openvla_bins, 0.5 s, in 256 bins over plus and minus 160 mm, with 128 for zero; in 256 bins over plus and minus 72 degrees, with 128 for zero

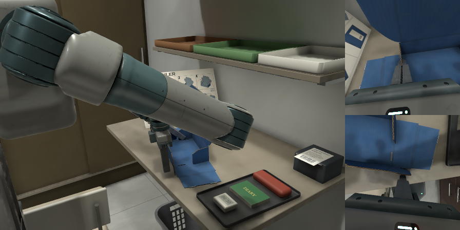R -22 200 1034, 11 93 36, 22 33 -92, 0. L 45 103 1312, 75 54 38, 22 33 -92, 2. Base. Camera 581, -5 -93 -35

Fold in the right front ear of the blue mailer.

172 123 137 128 127 130 0 128 128 128 128 128 128 0 128 128 128
